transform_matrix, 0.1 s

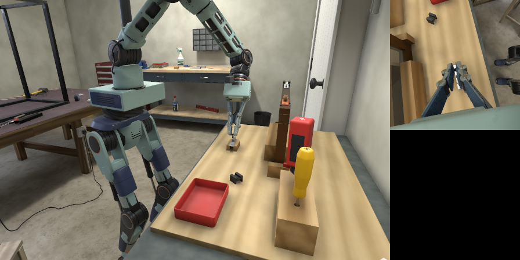R 522 28 95, 11 -49 -86, -97 -23 0, 8. Camera 835 -728 398, -50 79 -35, 85 53 -3
matrix: 0.197 -0.974 0.115 0.522 -0.842 -0.228 -0.489 0.028 0.502 0.000 -0.865 0.095; gripper: 0.008

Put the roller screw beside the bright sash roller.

matrix: 0.197 -0.974 0.115 0.523 -0.842 -0.228 -0.489 0.021 0.502 0.000 -0.865 0.085; gripper: 0.006
